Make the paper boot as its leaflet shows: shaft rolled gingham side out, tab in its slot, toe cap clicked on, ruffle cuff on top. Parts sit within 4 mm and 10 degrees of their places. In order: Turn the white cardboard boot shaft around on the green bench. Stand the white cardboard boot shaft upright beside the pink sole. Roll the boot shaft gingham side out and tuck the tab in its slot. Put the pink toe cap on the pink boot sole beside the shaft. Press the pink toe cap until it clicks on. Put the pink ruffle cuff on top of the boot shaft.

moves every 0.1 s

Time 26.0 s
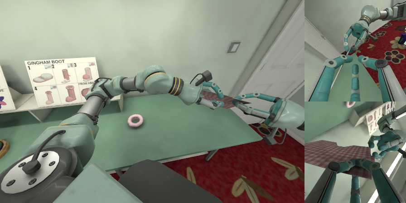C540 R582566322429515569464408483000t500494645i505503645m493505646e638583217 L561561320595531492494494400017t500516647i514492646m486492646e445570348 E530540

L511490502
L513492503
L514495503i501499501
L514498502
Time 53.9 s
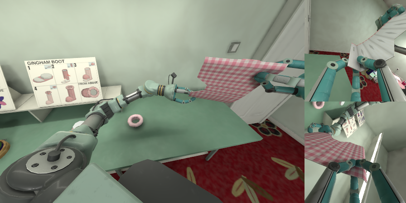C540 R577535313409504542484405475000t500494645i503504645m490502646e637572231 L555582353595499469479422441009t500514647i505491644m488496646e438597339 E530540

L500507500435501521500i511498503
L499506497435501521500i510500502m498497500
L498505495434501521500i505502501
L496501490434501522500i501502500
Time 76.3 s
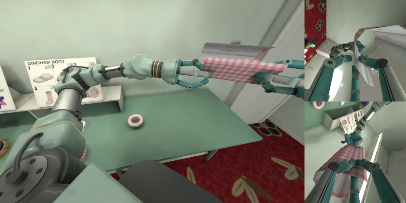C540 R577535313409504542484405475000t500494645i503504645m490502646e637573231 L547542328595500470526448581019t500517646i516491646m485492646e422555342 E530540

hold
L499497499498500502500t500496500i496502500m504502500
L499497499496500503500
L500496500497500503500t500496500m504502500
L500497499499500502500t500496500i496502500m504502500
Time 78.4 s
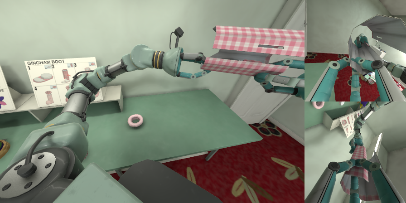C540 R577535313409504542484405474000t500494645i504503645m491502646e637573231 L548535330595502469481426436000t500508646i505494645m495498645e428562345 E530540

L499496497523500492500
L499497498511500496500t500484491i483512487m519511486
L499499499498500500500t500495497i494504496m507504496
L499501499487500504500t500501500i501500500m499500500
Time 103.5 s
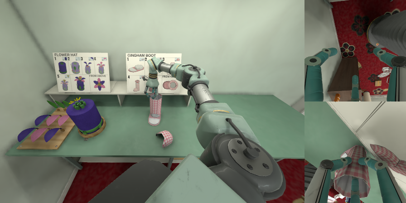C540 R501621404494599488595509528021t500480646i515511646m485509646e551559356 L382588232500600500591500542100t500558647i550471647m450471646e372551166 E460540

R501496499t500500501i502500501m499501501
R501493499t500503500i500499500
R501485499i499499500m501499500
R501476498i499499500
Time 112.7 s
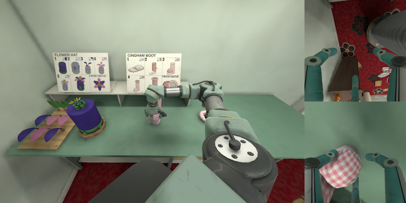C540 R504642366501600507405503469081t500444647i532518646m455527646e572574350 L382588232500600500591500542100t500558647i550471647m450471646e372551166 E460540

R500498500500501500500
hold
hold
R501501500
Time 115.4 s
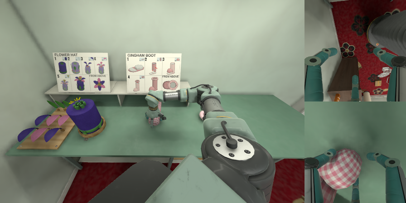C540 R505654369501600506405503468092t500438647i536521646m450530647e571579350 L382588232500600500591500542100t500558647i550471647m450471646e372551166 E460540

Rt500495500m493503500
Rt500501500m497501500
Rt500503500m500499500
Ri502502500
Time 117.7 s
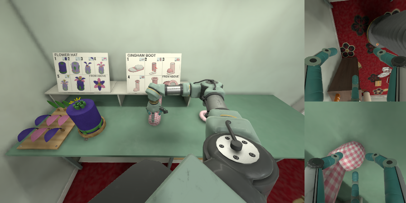C540 R506641372502599512407506463061t500459647i532519647m468519647e573573350 L382588232500600500591500542100t500558647i550471647m450471646e372551166 E460540

Rt500503500i494497499m506497499
Rt500503500i498499500m502499500
R501499499t500503499i496498499m504498499
R501500499t500503500i502501500m499501500
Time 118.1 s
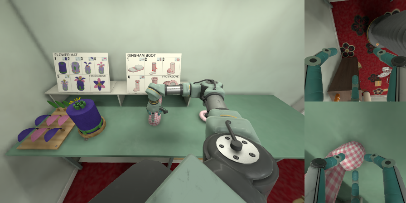C540 R506641372502599512407506463052t500464646i528517646m471517646e573573350 L382588232500600500591500542100t500558647i550471647m450471646e372551166 E460540

R501502499
R501505500
R501506500
R501507500
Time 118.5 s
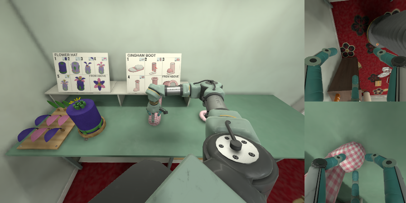C540 R506642373502599512407506463054t500465647i530518646m470518646e573573350 L382588232500600500591500542100t500558647i550471647m450471646e372551166 E460540

R501507499
R501507499
R502507499m499500501
R502507499500499499500
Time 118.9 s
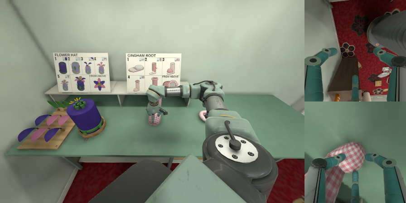C540 R506644373501599513407506463055t500464647i530518646m470518646e573574350 L382588232500600500591500542100t500558647i550471647m450471646e372551166 E460540

hold
R502506500
R502506500499500499500
hold
Rt500502499m499500502
Rm498500502
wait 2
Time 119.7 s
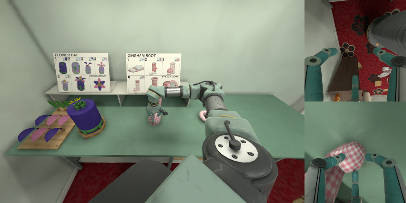C540 R505644373501599514407506463055t500464646i530518646m470517646e573574351 L382588233500600500591500542100t500558647i550471647m450471646e372551167 E460540

R503504500t500504499i497498499m502498500
R503501499t500506499i493496498m506496499
R502495498
R502489495
R502481489
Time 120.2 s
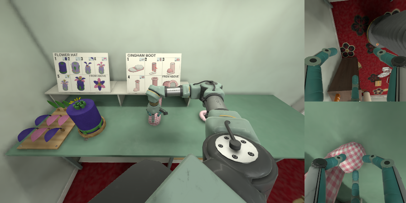C540 R506643372502599513407506463045t500468646i524514645m474515645e573574350 L382588232500600500591500542100t500558647i550471647m450471646e372551166 E460540

R503475483499501500500t500501500i501500501m501499500
R513475476499503500500t500489503i510506504m490506503
R525480472499506501500t500472504i529516505m472516505
R542487470499509501500t500458501i536521502m461523502
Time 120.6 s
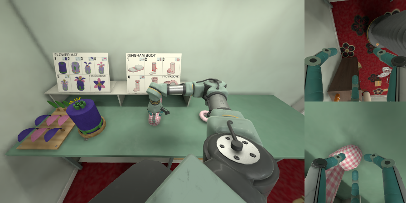C540 R508637367502599512407506465063t500459649i533519648m467519648e577571349 L382588232500600500591500542100t500558647i550471647m450471646e372551166 E460540

R557495469498511501500i534519498m467519498
R567499470498513502500t500480497
R572502473498514502500t500490498
R574502481498515502500m497502499
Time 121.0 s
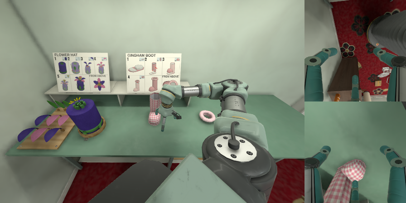C540 R523636359502599510403504475133t500426647i565537647m436537647e594567340 L382588232500600500591500542100t500558647i550471647m450471646e372551166 E460540

R575502490497515501500
R576502499497515501500
R577503506497515501500t500502500
R578503510498515501500t500502500e538474455
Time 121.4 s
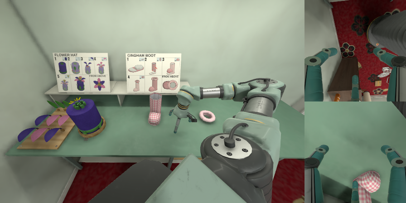C540 R548637356501600507400502492139t500422647i567538647m434538646e610558326 L382588232500600500591500542100t500558647i550471647m450471646e372551166 E460540

R579503512498515501500
R578503512498515502500
R578503513498515501500
R576503517498515501500
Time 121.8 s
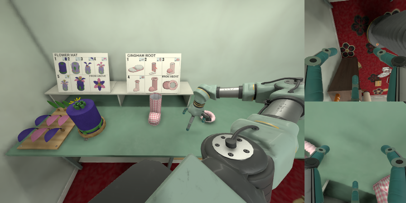C540 R572639360501600504400500508138t500423647i567538647m434538646e619551313 L382588233500600500591500542100t500558647i550471647m450471646e371551166 E460540

R573503524498515501500
R568502534498515501500
R564502541498515500500
R559502546499514500500e491514518
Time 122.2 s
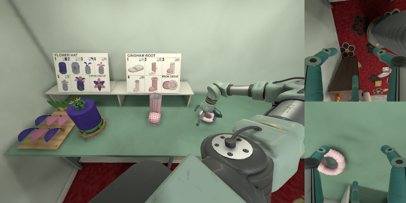C540 R593640369500600502403500523138t500423647i567538647m434538646e620550311 L381588233500600500591500542100t500558647i550471647m450471646e371551167 E460540

R554502546499514500500
R544501539499511500500
R534500529499509500500
R520499517
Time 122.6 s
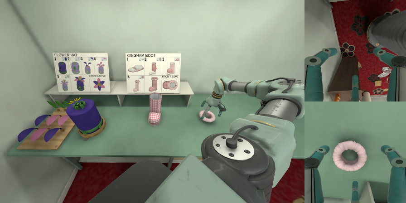C540 R607641381500600500406500535138t500423647i567538647m434538646e616554317 L381588233500600500591500542100t500558647i550471647m450471646e371551166 E460540

hold
R504498502
hold
hold
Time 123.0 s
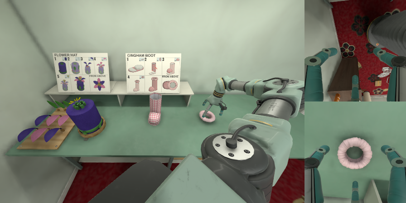C540 R610641384500600500407500537138t500423647i567538647m434538646e615555319 L382588232500600500591500542100t500558647i550471647m450471646e371551166 E460540

hold
R500502499
R500506500
R501513500
R501518500501500499500
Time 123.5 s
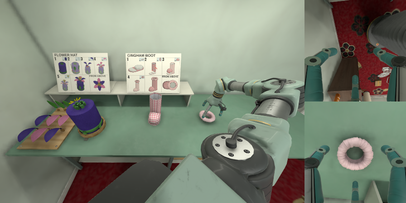C540 R610643384500600500407500538138t500423647i567538647m434538646e615556319 L382588233500600500591500542100t500558647i550471647m450471646e371551166 E460540

R501523499
R501524499
R501521499
R500515499
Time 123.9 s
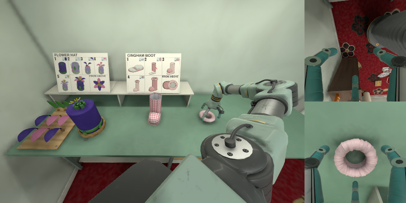C540 R611651384501600500407501537138t500423647i567538647m434538646e613557322 L382588233500600500591500542100t500558647i550471647m450471646e371551166 E460540

R500509499
hold
hold
Rt500504500i496498500m504498500
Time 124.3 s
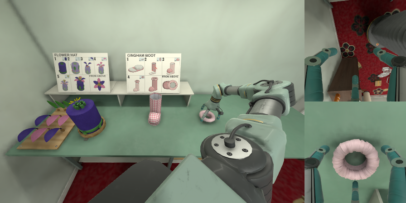C540 R611652384501600500407501538138t500423647i567538647m434538646e612558323 L382588232500600500591500542100t500558647i550471647m450471646e371551166 E460540

Rt500512500i489494500m511494500
Rm511494500
Rt500509500i490494500m510494500
Rt500505500i496498500m504497500
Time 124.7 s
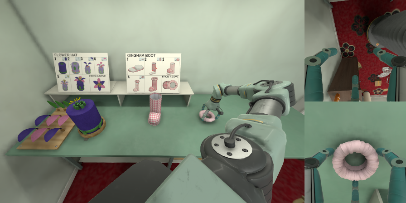C540 R611652384501600500407501538113t500435647i556532646m445532646e612558323 L382588232500600500591500542100t500558647i550471647m450471646e371551166 E460540

Rt500504500i495497500m505497500
Rt500495501i496498501m504498501
Rt500498501i491495501m509495501
Rt500500501i492496501
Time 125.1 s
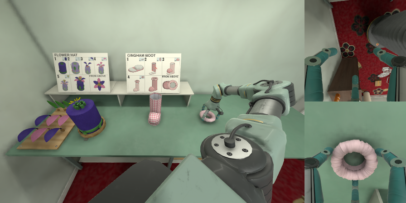C540 R611652384501600500407501538111t500432647i553530647m447530647e612558323 L382588232500600500591500542100t500558647i550471647m450471646e371551166 E460540

Rt500508500i492495500m509495500
Rm508495500
hold
Rt500505500
Ri493495500m507494500
Rt500506501
R500497499
R500494499
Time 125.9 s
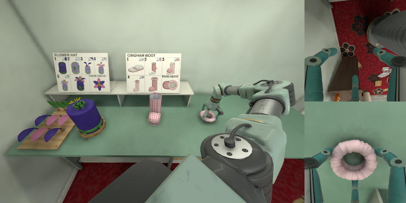C540 R611652384501600500407501538110t500433647i553529647m447529647e612558323 L382588232500600500591500542100t500558647i550471647m450471646e371551166 E460540

R499488499t500506501i494495500m507495500
R496476499500499500500
R492465499500497500500
R484453500500494500500i494495501m506494501
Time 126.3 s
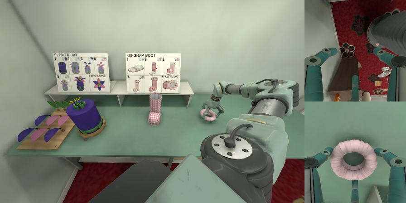C540 R610647384501600500407501537110t500432647i553529646m447529646e614557321 L382588232500600500591500542100t500558647i550471647m450471646e371551166 E460540

R476444501500491500500
R469438502500488500500
R464435503500486500500
R462434503500485500500
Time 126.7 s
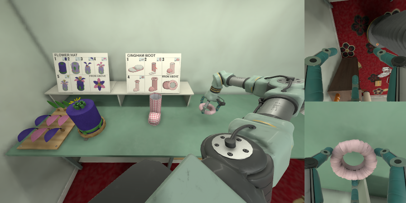C540 R602631385501600500404501526110t500432647i553528647m447529647e616553318 L382588233500600500591500542100t500558647i550471647m450471646e371551166 E460540

R460434503500485500500e496499506
R460433502500485500500
R459434502500484501500
R458437502500485501500
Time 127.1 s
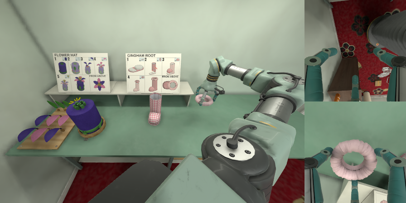C540 R590611386501600501401501511110t500432647i553528647m447529647e614552320 L382588233500600500591500542100t500558647i550471647m450471646e371551166 E460540

R454444503500484500500
R447457504500485500500
R439471504499485500500
R432484505499485500500
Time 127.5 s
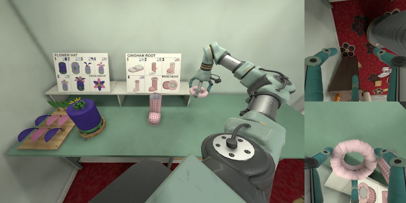C540 R577597388501600501400501496110t500432647i553528647m447529647e608555328 L382588233500600500591500542100t500558647i550471647m450471646e371551166 E460540

R427492505499485500500
R425497506500485500500e456512537 Le500501501
R424498505500484501500e455504535
R424500505501484501500e454496532 Le500500501
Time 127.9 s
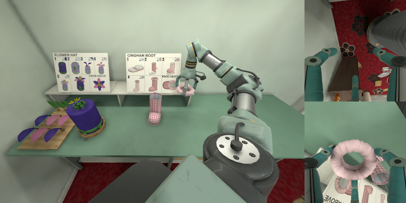C540 R553595390500600500402500479110t500432647i553528647m447529647e596560339 L382588232500600500591500542100t500558647i550471647m450471646e372551166 E460540

R424502505501484500500e453493531
R425506506501485500500e449494529 Le500499500
R425509506500485500500e446498528
R428511506500485500500e445501525
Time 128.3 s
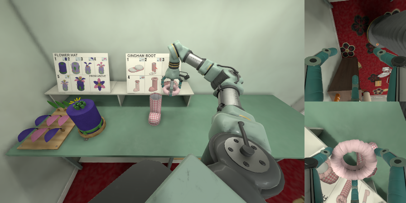C540 R530597392500600500407501463110t500432647i553528647m447529647e581558348 L382589232500600500591500542100t500558647i550471647m450471646e372551166 E460540

R432512505500486501500
R444510504501488501500
R458508502501491501500
R475504501
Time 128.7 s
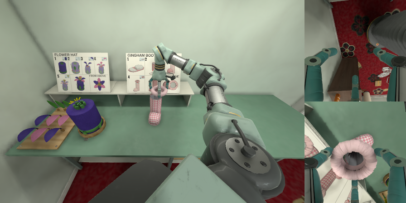C540 R513600394500600500412500452110t500432647i553528647m447529647e568559353 L382588232500600500591500542100t500558647i550471647m450471646e372550166 E460540

hold
hold
R499499499
hold
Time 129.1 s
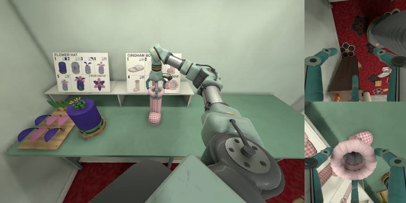C540 R509601394500600501414500449110t500432647i553528647m447529647e565559354 L382588232500600500591500542100t500558647i550471647m450471646e372550166 E460540

hold
R500500499i495495500m506495500
R500502498
R499506498
R499508498
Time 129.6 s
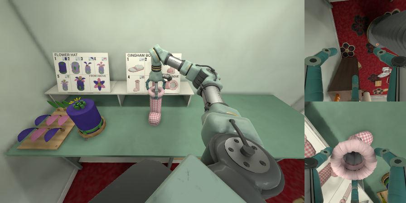C540 R508602394500600501414500449110t500432647i553528647m447529647e565560354 L382588232500600500591500542100t500558647i550471647m450471646e372550166 E460540

R499510498
R499510498
R500510498
R500509499
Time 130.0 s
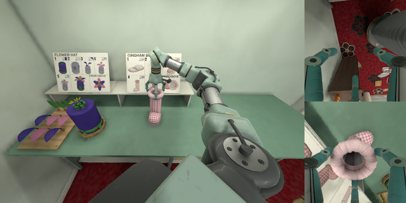C540 R508605394500600501414500449110t500432647i553528647m447529647e565562354 L382588232500600500591500542100t500558647i550471647m450471646e372550166 E460540

R501509499
R501508499500499500500
R501506499
R501504499
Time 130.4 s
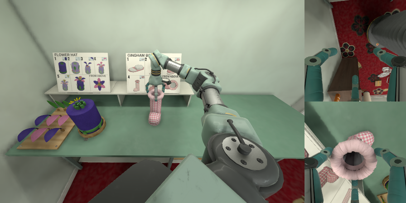C540 R508608394500600501414500448110t500432647i553528647m447529647e565563354 L382588232500600500591500542100t500558647i550471647m450471646e372550166 E460540

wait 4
R500499499t500503500i497498500m503497500
Rt500499500i500500501m501500500
Rt500499500i501501500m499501500
Rt500498500i503501500m497501500
Rt500497500i503502500m496502500
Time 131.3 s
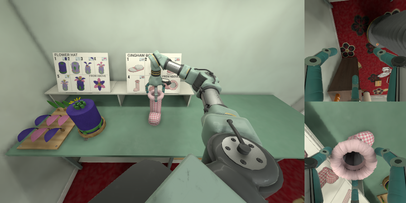C540 R508609394500600501414500448114t500429646i555529647m445530647e565564354 L382588232500600500591500542100t500558647i550471647m450471646e372550166 E460540

Rt500493500i508505500m492505500
Rt500495500i509507500m491506500
Rt500498500m493506500
Rt500501500
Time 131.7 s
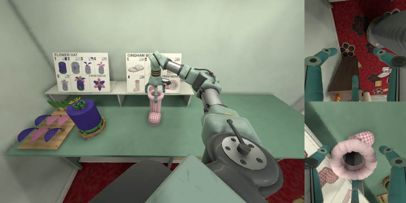C540 R508609394500600501414500448131t500424646i564535647m437535647e565564354 L382588232500600500591500542100t500558647i550471647m450471646e372550166 E460540

Rt500502500
Ri500501500
hold
R501497499
R501493499
R501486499
R501478499
